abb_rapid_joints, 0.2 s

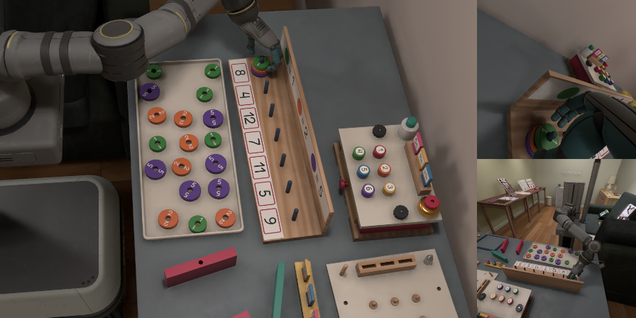R joints -164 -80 -105 73 68 -87 -75, 606 123 55, 0 0 -100, 70 -72 0, 44, tips 13 11 104, 18 67 105, 3 68 105. Torso joints 496. Base. Camera 385 -813 1226, 10 50 -86, 99 -10 6
MoveAbsJ [-163.8,-79.8,-105.0,73.2,68.2,-87.0,-75.3], vmax, fine, tool0;
g_MoveTo 44.0;
Set_thumb [13.0,10.9,104.3];
Set_index [17.9,67.2,105.1];
Set_middle [3.2,67.8,104.8];
Set_torso [495.8];
Set_base [0.0,0.0,0.0];

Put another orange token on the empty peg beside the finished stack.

MoveAbsJ [-160.0,-73.1,-104.8,79.8,73.7,-88.1,-74.3], vmax, fine, tool0;
g_MoveTo 46.6;
Set_thumb [13.1,9.1,104.3];
Set_index [17.8,68.7,105.1];
Set_middle [3.2,68.6,104.8];
Set_base [0.0,-0.1,0.0];
